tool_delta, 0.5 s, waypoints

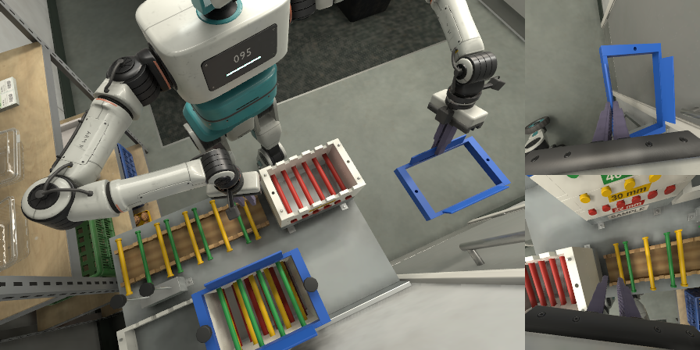R -77 755 218, 14 99 0, -99 14 -5, 22. L 497 734 368, 13 94 -32, 36 -34 -87, 5. Base. Camera 912, -4 93 37, 100 4 0

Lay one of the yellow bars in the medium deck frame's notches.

R509530592504494461500 L500500499499500500495 B500500500
